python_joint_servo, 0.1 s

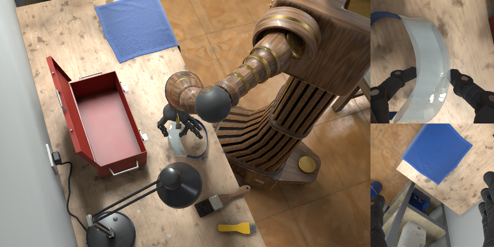R joints 112 -21 5 9 -115 -66, 666 19 1393, 0 0 -100, 0 100 0, 126, tips 0 -75 145, 23 74 147, 0 74 147, -23 74 147. L joints -47 110 127 -115 63 82, 304 479 944, -14 31 -94, 90 43 0, 37, tips 0 29 145, 23 -100 132, 0 -26 146, -23 -100 132. Torso joints 845. Camera 102 1158 2409, 11 -45 -89, -91 -41 9
right.servo_j([1.947, -0.373, 0.092, 0.149, -2.012, -1.158])
right.gripper.move(0.126)
right.move_thumb(0.000, -0.075, 0.145)
right.move_index(0.023, 0.074, 0.147)
right.move_middle(0.000, 0.074, 0.147)
right.move_ring(-0.023, 0.074, 0.147)
left.servo_j([-0.817, 1.919, 2.209, -2.010, 1.106, 1.434])
left.gripper.move(0.037)
left.move_thumb(0.000, 0.029, 0.145)
left.move_index(0.023, -0.100, 0.132)
left.move_middle(0.000, -0.026, 0.146)
left.move_ring(-0.023, -0.100, 0.132)
torso.move(0.845)

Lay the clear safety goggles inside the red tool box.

right.servo_j([1.953, -0.372, 0.082, 0.150, -2.007, -1.159])
left.servo_j([-0.813, 1.924, 2.213, -2.006, 1.107, 1.437])
left.gripper.move(0.021)
left.move_thumb(0.000, 0.019, 0.142)
left.move_index(0.023, -0.094, 0.137)
left.move_middle(0.000, -0.011, 0.142)
left.move_ring(-0.023, -0.094, 0.137)
